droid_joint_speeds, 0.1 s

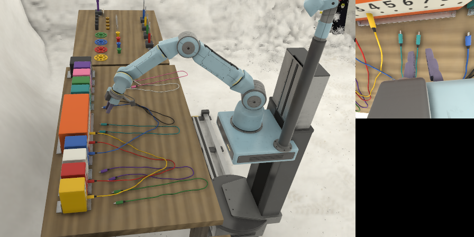R joints 15 51 11 78 -11 32 -23, 748 -79 97, 42 6 -90, 13 -99 0, 21. Torso joints 539. Base. Camera 719 1304 1138, -18 -77 -62, -98 17 7

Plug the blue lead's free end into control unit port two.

[0.54, 0.06, 0.29, -0.06, -0.05, 0.14, -0.60, 0.71, 0.000, 0.000, 0.000, 0.00]
